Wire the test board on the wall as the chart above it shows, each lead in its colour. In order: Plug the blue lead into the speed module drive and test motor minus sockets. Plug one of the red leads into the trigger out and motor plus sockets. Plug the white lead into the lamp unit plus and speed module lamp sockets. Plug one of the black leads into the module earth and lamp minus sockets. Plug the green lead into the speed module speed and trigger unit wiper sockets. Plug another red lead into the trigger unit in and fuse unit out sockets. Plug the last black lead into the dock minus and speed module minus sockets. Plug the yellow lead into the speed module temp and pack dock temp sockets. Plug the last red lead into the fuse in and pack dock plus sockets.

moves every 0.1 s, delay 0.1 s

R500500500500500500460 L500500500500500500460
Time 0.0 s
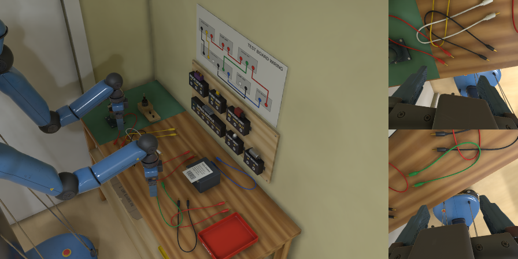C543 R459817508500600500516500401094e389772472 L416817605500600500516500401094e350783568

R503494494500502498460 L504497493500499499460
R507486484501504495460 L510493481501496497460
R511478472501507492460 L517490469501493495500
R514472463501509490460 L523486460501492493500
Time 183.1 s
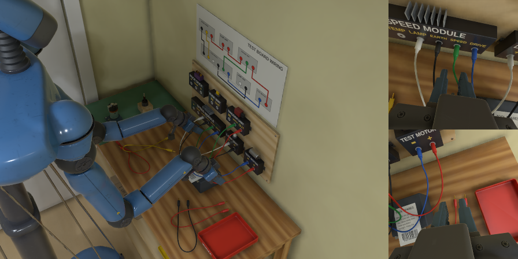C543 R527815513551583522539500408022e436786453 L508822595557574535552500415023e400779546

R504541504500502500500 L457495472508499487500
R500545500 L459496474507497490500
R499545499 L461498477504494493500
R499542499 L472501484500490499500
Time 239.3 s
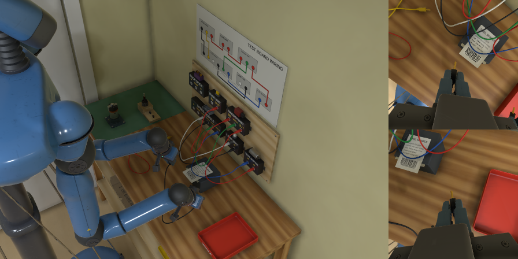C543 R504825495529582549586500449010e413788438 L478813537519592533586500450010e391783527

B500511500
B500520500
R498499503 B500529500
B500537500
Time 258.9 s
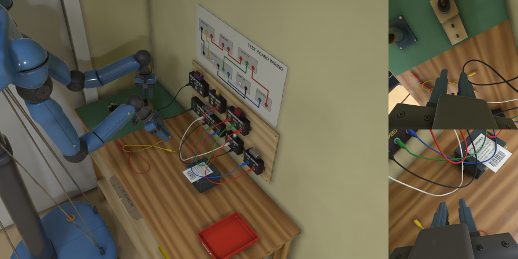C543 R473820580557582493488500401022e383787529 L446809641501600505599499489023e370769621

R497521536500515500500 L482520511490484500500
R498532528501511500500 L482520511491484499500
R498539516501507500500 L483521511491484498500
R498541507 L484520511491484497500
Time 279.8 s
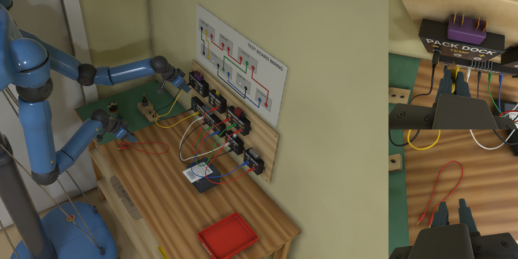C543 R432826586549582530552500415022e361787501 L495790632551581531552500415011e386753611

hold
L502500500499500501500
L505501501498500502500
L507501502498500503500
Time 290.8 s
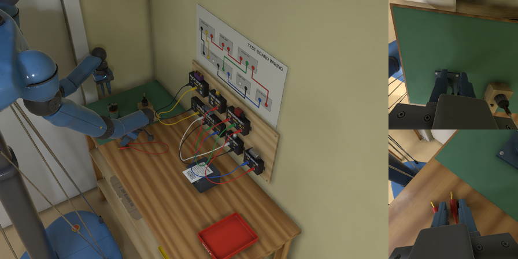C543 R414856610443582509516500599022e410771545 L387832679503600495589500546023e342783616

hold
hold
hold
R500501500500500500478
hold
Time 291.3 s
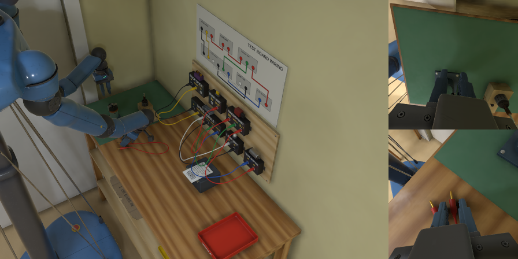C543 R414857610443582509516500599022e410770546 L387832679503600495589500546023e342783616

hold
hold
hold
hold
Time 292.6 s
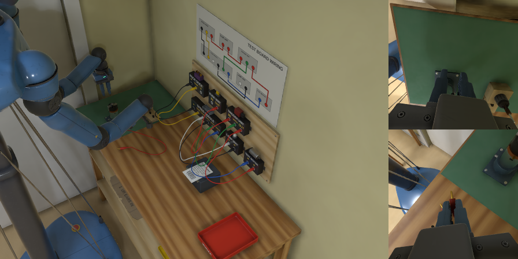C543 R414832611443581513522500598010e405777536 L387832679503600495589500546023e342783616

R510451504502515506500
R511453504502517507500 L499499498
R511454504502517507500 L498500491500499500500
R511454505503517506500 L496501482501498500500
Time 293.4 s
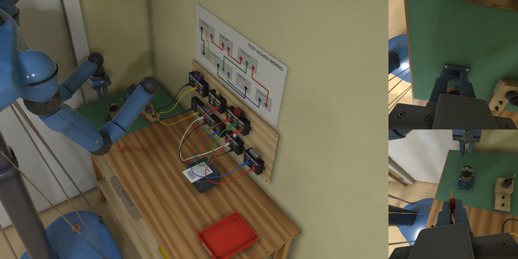C543 R423794614444571544562500579010e408779530 L385832669502600496587500550023e335787605

R513454505505517505500 L492502449500494500500
R514455505505517505500 L496502452498494499500
R513456505505517504500 L507502461493495495500
R514456505506517503500 L518502471489495492500
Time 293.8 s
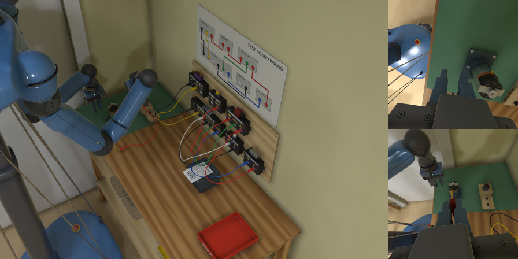C543 R430771616455562564582500557010e410778530 L380833644502600498581500559023e323788589

R515455505506517503500 L526502482487496490500
R514455505506517503500 L530501490486497488500
R514456504506517502500 L531499494485497488500
R515455504506517502500 L531498493486497488500
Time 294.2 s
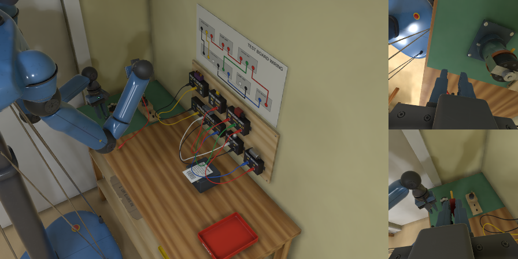C543 R436751618472554579594500534010e413776532 L390834634517597480577500564023e324788590

R515455504507517501500 L530498493487497487500
R515457503506516501500 L530498493487498487500
R517467502505514501500 L530498494486498487500
R519480502505512500500 L530498494487497487500
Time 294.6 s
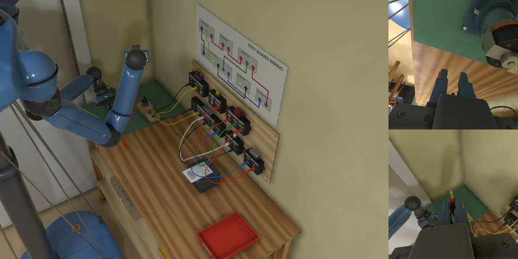C543 R442734619490547588599500512010e418772537 L402834631532587464575500566023e329788595

R516497502 L530498494487497487500
R510510501501502500500 L530497494487497487500
R505515500 L529497494488497487500
R502514500 L528497494488497488500
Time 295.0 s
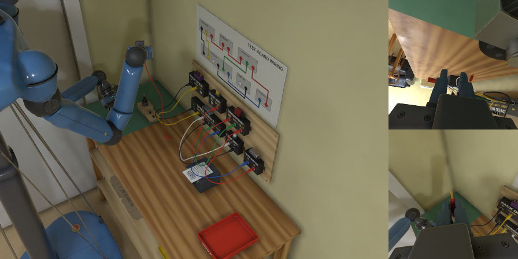C543 R449729620502542591600500498010e418772536 L417833628551568447572500570023e333788600

R500511499 L523497496490498489500
R499507500 L517497498493498491500
R499504500 L509498499496498495500
L503499499
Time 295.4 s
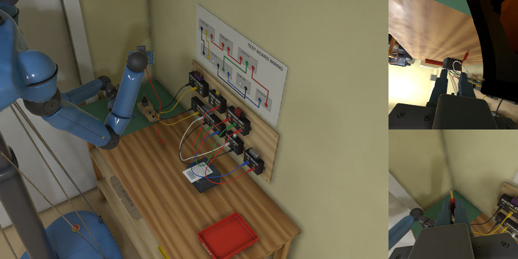C543 R450734620502542591600500498010e416774534 L427832626562550440569500572023e337787604

L500500499500500500500
hold
hold
hold
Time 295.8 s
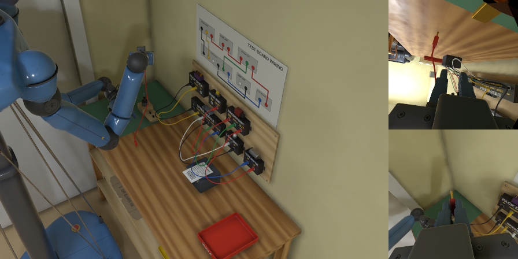C543 R450735620502542591600500498010e416774534 L428832626563548440569500573023e337787604

hold
hold
hold
hold
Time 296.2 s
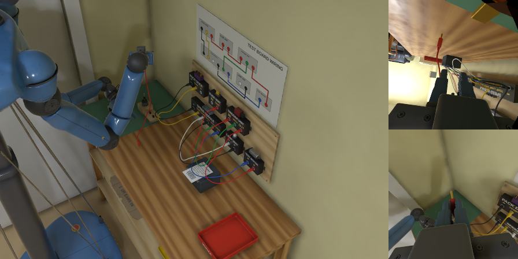C543 R450734620502542591600500498010e416774534 L428832626563549440569500573023e337787604

hold
hold
hold
hold
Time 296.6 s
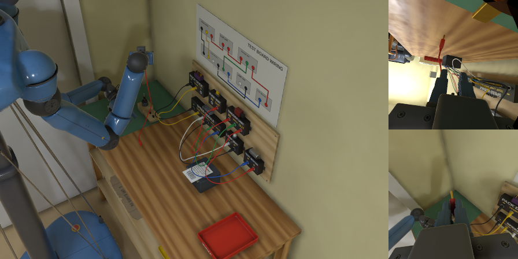C543 R450734620502542591600500498010e416774534 L428832626563549440569500573023e337787604

hold
hold
hold
hold
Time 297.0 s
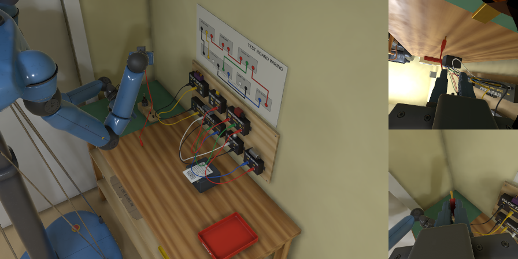C543 R450734620502542591600500498010e416774534 L428832626563549440569500573023e337787604

hold
hold
hold
hold
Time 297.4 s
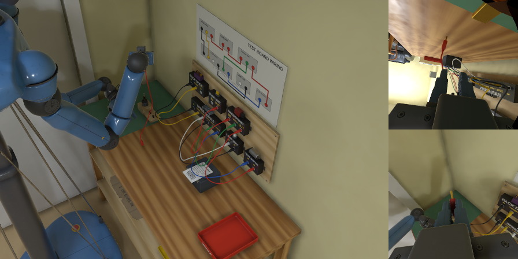C543 R450734620502542591600500498010e416774534 L428832626563549440569500573023e337787604

hold
L498503493499496499515
L496509485498492498500
L495520479498488498500
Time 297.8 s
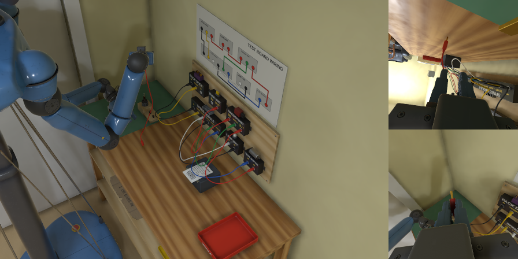C543 R450735620502542591600500498010e416774534 L428832625565548441567500574023e336787603

L495529476498487497500
L499532476498488497500
L506531478499490498500
L514523482500494499500
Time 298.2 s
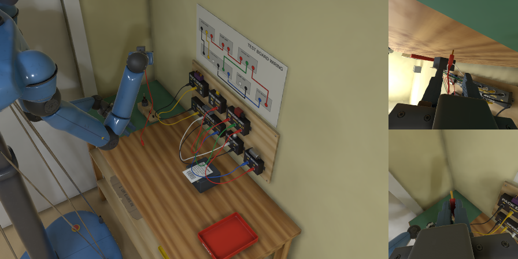C543 R450734620502542591600500498010e416774534 L426843615576543452553500585038e327788593

L520514485500497499500
L520508488
L517505491
L512503493
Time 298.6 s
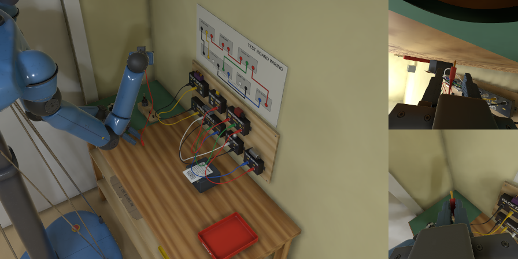C543 R450735620502542591600500498010e416774534 L434851607580542457548500588038e329788594

L509501495
hold
hold
hold
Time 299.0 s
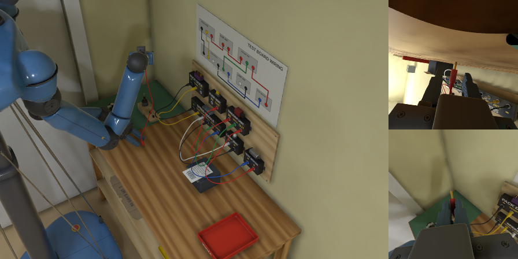C543 R450734620502542591600500498010e416774534 L438852606580542457548500588038e331788595

L500500500
hold
L502500499
L504500498
hold
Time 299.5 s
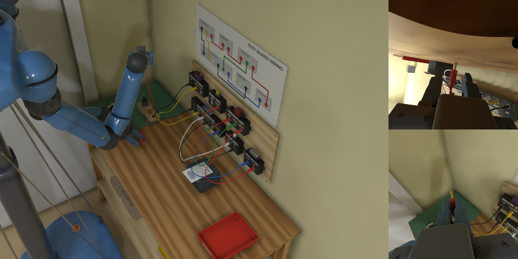C543 R450734620502542591600500498010e416774534 L438852606580542457548500588038e331788595

hold
L500500500
hold
L500500500500500500463
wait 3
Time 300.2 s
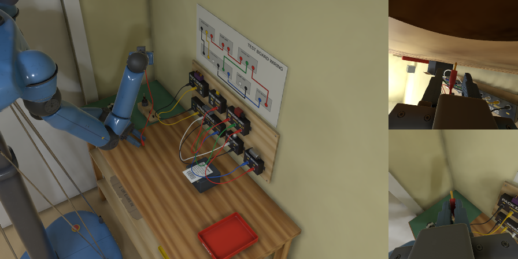C543 R450734620502542591600500498010e416774534 L439852605580542457548500588038e332788595

hold
hold
hold
hold
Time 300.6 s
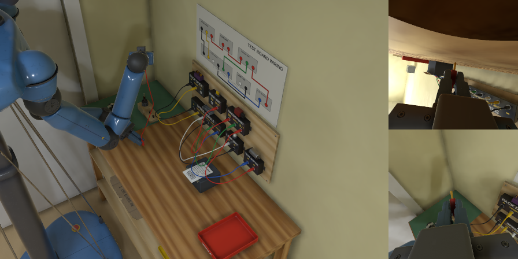C543 R450734620502542591600500498010e416774534 L439852605580542457548500588010e332788595

R501501499500501500500 L500497500
R507508496498504500500 L500487500
R514516493496508500500 L500476499
R520524489494513500500 L499464499
R524529486492516501500 L499456499500502501500
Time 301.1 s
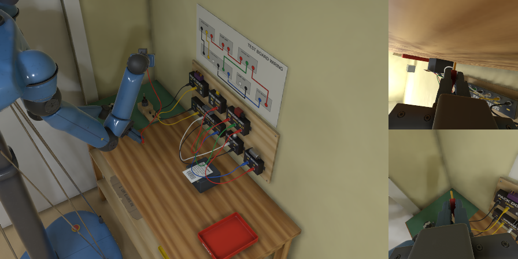C543 R452737619506544590600500494010e414775532 L439848605580542457548500588010e329788594

R526531485491516502500 L499457499502505503500
R527532485491516502500 L499464499503508505500
R527532485492517502500 L498478499505511508500
R526533485492517503500 L498492499506514509500
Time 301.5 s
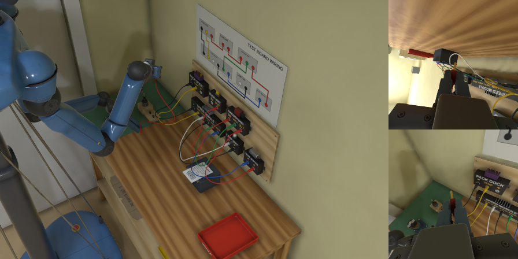C543 R462750613524555580596500472010e411778528 L438831605576546454552500585010e327788592

R526532485492516503500 L498499499507514509500
R526532484492516504500 L497501499508514509500
R525531483493517505500 L496502499508514509500
R524531484493517505500 L496502499508515508500
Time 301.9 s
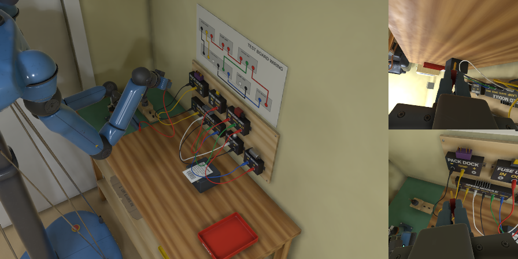C543 R476766605540566563584500446010e409780526 L437827605557562446570499572010e334788597

R524531484493516505500 L497501500509515508500
R524531484494516505500 L498500501510514507500
R526530486494516506500 L499498501510514507500
R529528490495515506500 L501496502510514506500
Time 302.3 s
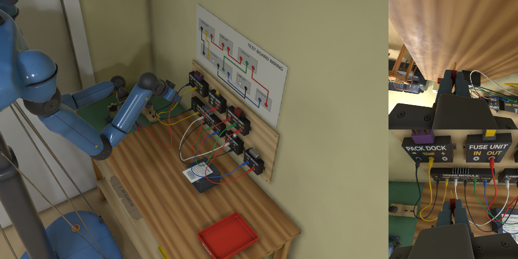C543 R486780598548575545568500427010e409780526 L436828605536575445584499555010e343786600

R533522498496512505500 L502494504510514505500
R536515507497508503500 L502493505511514505500
R536508515499505501500 L503493505511514505500
R534502519500502500500 L503492505511514504500
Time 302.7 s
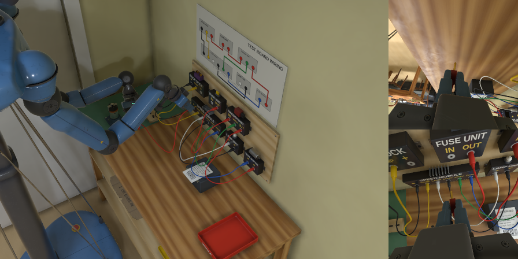C543 R501790596549581531553500415010e417775530 L436826606519586452594499535010e352783603

R525499516500500500500 L503492505511514503500
R515498511 L504492505512514502500
R506498505 L503491505512514502500
R501498501 L503491505512514501500
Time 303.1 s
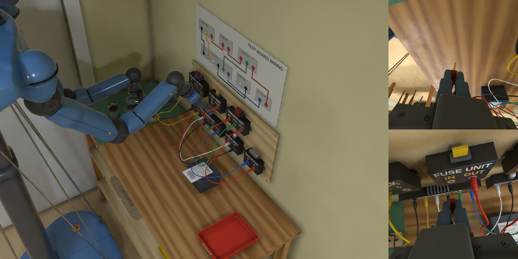C543 R512791602549582529552499414010e425768536 L438823608506593463599500517010e360781603

L504492505512514500500
L505491505511514500500
L505491506511514500500
L506491506512514499500
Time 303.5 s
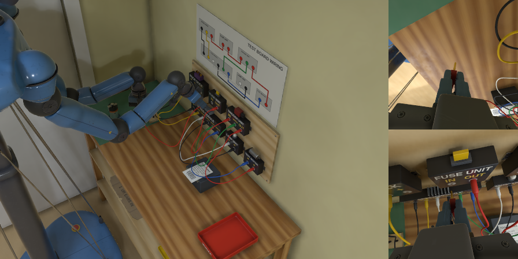C543 R513791603550582530552500415010e426768537 L439819610500598480600499495010e365779602

L506491506512514498500
L506491506512514497500
L506491505511514496500
L506491505511514496500
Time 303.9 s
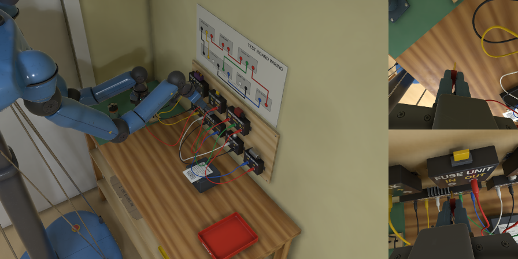C543 R513791603549582530552500415010e426768537 L443815614500600500596500471010e367778599

L506491506511514496500
L507490506511513495500
L508490505510513494500
L508490505510514494500
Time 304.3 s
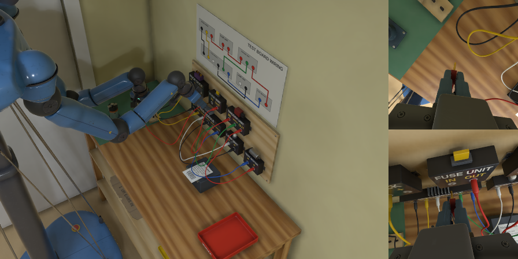C543 R513791603549582530552500415010e426768537 L446811616509598516588500452010e365779597

L508490505510514493500
L508490504510514492500
L508490504509514492500
L508490504508514492500
